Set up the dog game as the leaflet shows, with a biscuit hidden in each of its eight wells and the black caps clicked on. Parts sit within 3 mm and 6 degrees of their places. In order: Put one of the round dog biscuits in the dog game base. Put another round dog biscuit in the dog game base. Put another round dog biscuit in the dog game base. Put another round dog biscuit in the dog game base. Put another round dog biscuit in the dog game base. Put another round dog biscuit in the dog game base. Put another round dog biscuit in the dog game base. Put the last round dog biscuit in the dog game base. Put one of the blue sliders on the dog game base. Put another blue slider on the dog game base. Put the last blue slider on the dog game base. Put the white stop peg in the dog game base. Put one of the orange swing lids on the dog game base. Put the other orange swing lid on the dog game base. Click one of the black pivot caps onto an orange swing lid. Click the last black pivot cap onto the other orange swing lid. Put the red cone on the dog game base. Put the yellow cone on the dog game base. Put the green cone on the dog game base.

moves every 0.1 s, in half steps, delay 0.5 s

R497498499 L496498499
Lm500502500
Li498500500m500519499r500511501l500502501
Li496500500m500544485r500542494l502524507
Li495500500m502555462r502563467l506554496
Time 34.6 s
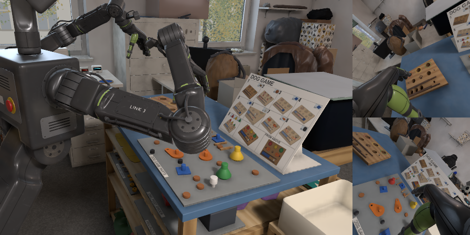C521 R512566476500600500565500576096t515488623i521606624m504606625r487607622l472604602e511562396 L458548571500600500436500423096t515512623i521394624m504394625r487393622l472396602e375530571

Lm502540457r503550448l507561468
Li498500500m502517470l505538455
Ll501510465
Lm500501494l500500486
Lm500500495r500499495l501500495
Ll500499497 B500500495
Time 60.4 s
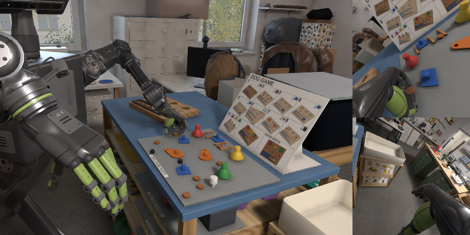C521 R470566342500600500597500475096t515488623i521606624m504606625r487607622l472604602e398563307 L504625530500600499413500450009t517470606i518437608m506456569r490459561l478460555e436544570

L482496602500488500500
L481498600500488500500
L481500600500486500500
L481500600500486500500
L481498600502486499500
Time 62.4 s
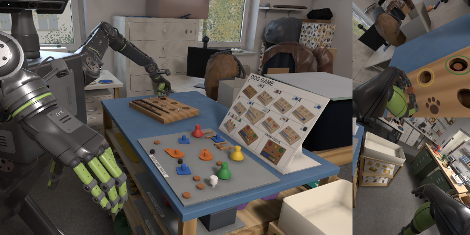C521 R469566342500600500597500475096t515488623i521606624m504606625r487607622l472604602e398562307 L485615634501600499445500417008t517470606i518437608m506457569r490459561l478460555e421531569

L500500500
hold
L499498498502500499500
hold
hold
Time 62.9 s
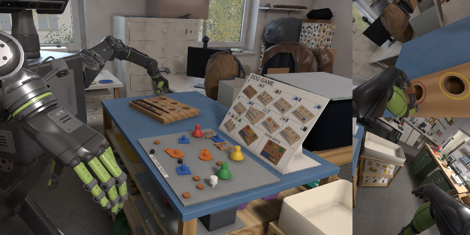C521 R470566342500600500597500475096t515488623i521606624m504606625r487607622l472604602e398562307 L482618647500600499450499414008t517470606i518437608m506457569r490459561l478460555e426542571

hold
hold
L499496496
L499494496
hold
hold
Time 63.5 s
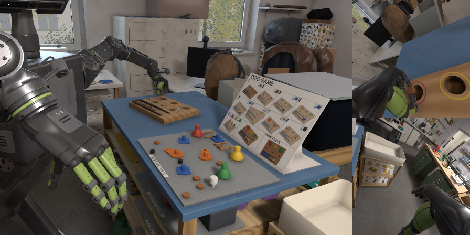C521 R469566342500600500597500475096t515488623i521606624m504606625r487607622l472604602e398562307 L482618647500600500450500414008t517470606i518437608m506457569r490459561l478460555e426542571

L501498497
hold
L501504497
L502518499
L504524499
L504522499
L500514500i500501500
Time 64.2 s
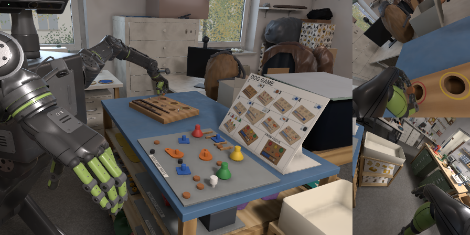C521 R469566342500600500597500475096t515488623i521606624m504606625r487607622l472604602e398562307 L482618647501600500450500414008t517470606i518437608m506457569r490459561l478460555e426542571

L499504498i500501500
Lt500502500i500498500
Lt500505500i500496499
Lt499505501i499495500
Lt499503500i499496500m500500501r500500501l500500501
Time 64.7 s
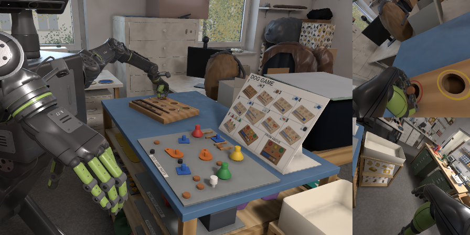C521 R470566342500600500597500475096t515488623i521606624m504606625r487607622l472604602e398562307 L483623647500600500450500414008t517470606i518437608m506457569r490459561l478460555e428545571

Lt500501500m500500503r500500502l500500502
Li500499500m500500504
Lm500500504r500500502l500500502
Lr500500502
Lr500500502
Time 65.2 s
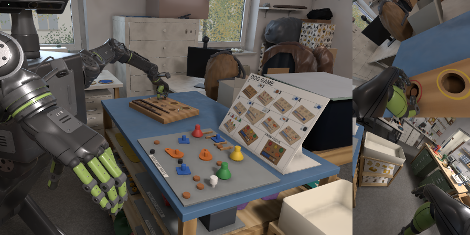C521 R469566342500600500597500475096t515488623i521606624m504606625r487607622l472604602e398562307 L483623647500600500450500414016t517475607i517432608m506457569r490459561l478460555e428545571

Lm500500501r500500502l500501501
hold
L499488498t500502500i500498500r500501501
L500470494l501500501
L502460472501508502500
L506466433501518502500l501500501
